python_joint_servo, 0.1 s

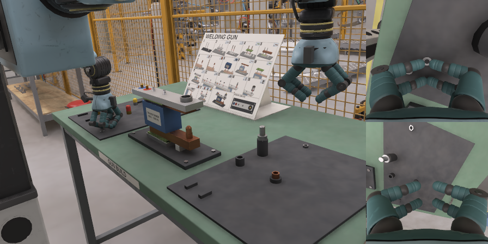R joints 89 73 -97 99 -92 82 -82, 461 -383 165, 0 0 -100, 32 -95 0, 18, tips 19 -17 109, 19 17 109, -19 17 109, -19 -16 109. L joints 66 78 -118 131 -133 58 97, 257 278 -8, 0 0 -100, 87 50 0, 6, tips 19 11 109, 19 -11 109, -19 -7 109, -19 6 109. Torso joints 804. Base. Camera -129 -778 381, 52 79 -33, 81 -58 -9
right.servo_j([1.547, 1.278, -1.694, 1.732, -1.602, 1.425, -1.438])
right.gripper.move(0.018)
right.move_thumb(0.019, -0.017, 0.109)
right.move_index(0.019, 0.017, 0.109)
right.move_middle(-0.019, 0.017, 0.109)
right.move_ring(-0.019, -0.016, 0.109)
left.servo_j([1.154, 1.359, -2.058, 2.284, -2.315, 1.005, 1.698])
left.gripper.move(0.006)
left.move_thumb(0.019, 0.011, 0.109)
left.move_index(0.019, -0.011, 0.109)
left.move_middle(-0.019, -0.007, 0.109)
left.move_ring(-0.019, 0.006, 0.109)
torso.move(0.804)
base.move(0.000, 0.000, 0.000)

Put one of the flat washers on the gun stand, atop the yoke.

right.servo_j([1.547, 1.278, -1.694, 1.733, -1.602, 1.426, -1.437])
right.move_index(0.019, 0.017, 0.110)
right.move_middle(-0.019, 0.017, 0.110)
right.move_ring(-0.019, -0.017, 0.109)
left.servo_j([1.159, 1.369, -2.055, 2.292, -2.309, 1.011, 1.691])
left.gripper.move(0.000)
left.move_thumb(0.019, 0.008, 0.107)
left.move_index(0.019, -0.006, 0.106)
left.move_middle(-0.019, -0.005, 0.106)
left.move_ring(-0.019, 0.004, 0.106)
